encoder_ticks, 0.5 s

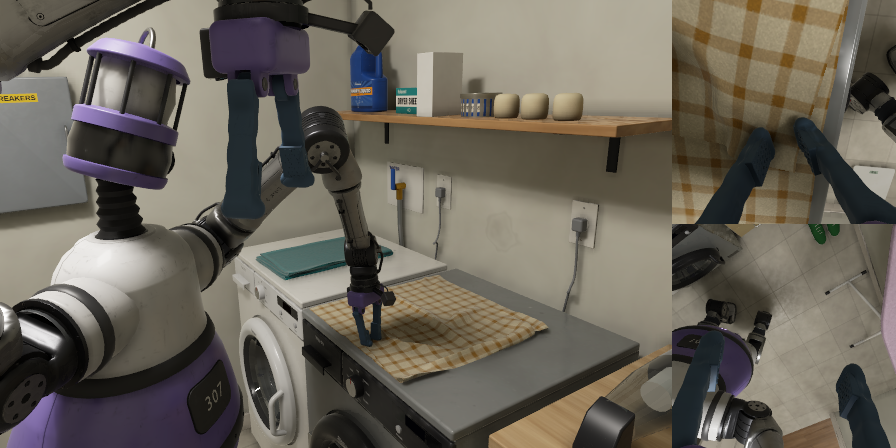R joints 161 26 -131 67 -34 115 -150, 410 -260 508, 0 0 -100, 0 -100 0, 100. L joints 133 -7 144 128 77 35 -120, 352 398 20, 10 -5 -99, -43 -90 0, 20. Torso joints 195. Camera 563 -624 582, -26 93 -26, 97 26 -3
3885,2342,554,2808,1656,3360,339,100,3563,1972,3689,3501,2930,2446,685,20,195

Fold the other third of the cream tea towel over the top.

3885,2343,554,2808,1655,3360,339,100,3592,1947,3574,3517,2863,2539,688,20,195
